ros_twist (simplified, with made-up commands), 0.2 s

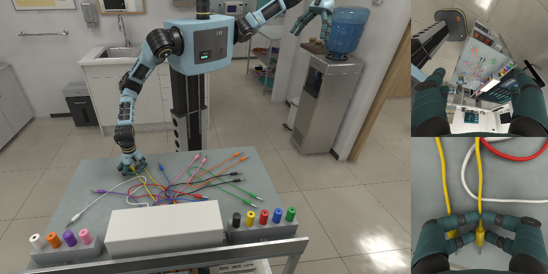R 172 -486 -7, 0 0 -100, 1 -100 0, 0, tips 19 -6 109, 19 9 109, -19 15 109, -19 -14 109. L 452 228 546, -1 -41 -91, 100 -3 0, 112, tips 19 66 131, 19 -66 131, -19 -66 131, -19 66 131. Base. Camera 991 -684 734, -66 49 -57, 60 80 -1

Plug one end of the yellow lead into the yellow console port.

right_twist: {linear: {x: 0.000, y: 0.000, z: 0.000}, angular: {x: 0.00, y: 0.00, z: 0.00}}
right_gripper: {position: 0.000}
right_thumb: {thumb_x: 0.000, thumb_y: 0.030, thumb_z: -0.042}
right_index: {index_x: 0.000, index_y: -0.056, index_z: -0.062}
right_middle: {middle_x: 0.000, middle_y: -0.080, middle_z: -0.060}
right_ring: {ring_x: 0.000, ring_y: 0.084, ring_z: -0.061}
left_twist: {linear: {x: 0.000, y: 0.000, z: 0.000}, angular: {x: 0.00, y: 0.00, z: 0.00}}
left_gripper: {position: 0.112}
left_thumb: {thumb_x: 0.000, thumb_y: 0.000, thumb_z: 0.000}
left_index: {index_x: 0.000, index_y: 0.000, index_z: 0.000}
left_middle: {middle_x: 0.000, middle_y: 0.000, middle_z: 0.000}
left_ring: {ring_x: 0.000, ring_y: 0.000, ring_z: 0.000}
cmd_vel: {linear: {x: 0.000, y: 0.000}, angular: {z: 0.00}}
